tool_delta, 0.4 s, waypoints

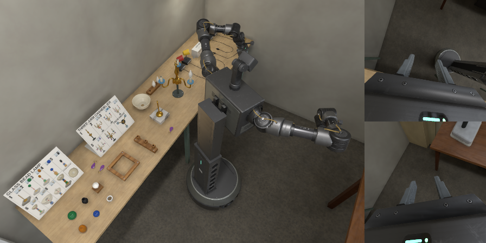R 951 1424 929, 63 77 6, 8 1 -100, 46. L 471 1339 1593, 40 89 -21, -46 0 -89, 55. Base. Camera 1752, -3 80 59, 100 4 0

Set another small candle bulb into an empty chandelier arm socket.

R500499500 L499499500500500500500 B572508633
